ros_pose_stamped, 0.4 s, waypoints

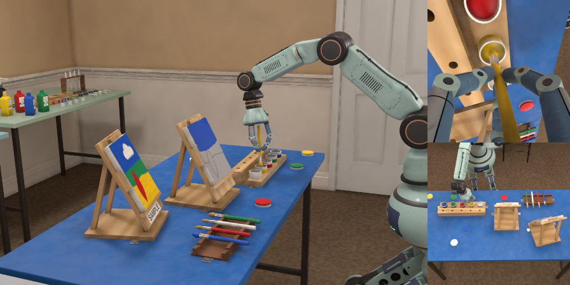R 482 -185 113, -16 22 -96, -57 77 27, 9, tips 0 -14 147, 10 7 145, -9 7 145. Base. Camera 427 1634 608, 12 -96 -25, -99 -12 -1
pose: {position: {x: 0.4820, y: -0.1855, z: 0.1128}, orientation: {x: 0.312, y: -0.940, z: -0.129, w: 0.044}}
gripper: {position: 0.0092}
thumb: {thumb_x: 0.0000, thumb_y: -0.0137, thumb_z: 0.1467}
index: {index_x: 0.0102, index_y: 0.0073, index_z: 0.1454}
middle: {middle_x: -0.0090, middle_y: 0.0073, middle_z: 0.1454}
base: {forward: 0.0000, left: 0.0000, turn_left: 0.000}

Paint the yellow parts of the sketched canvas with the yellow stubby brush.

pose: {position: {x: 0.4817, y: -0.1838, z: 0.1073}, orientation: {x: 0.317, y: -0.947, z: -0.040, w: 0.017}}
gripper: {position: 0.0000}
thumb: {thumb_x: 0.0000, thumb_y: -0.0124, thumb_z: 0.1455}
index: {index_x: 0.0077, index_y: 0.0056, index_z: 0.1442}
middle: {middle_x: -0.0066, middle_y: 0.0048, middle_z: 0.1442}
base: {forward: 0.0001, left: 0.0000, turn_left: 0.000}
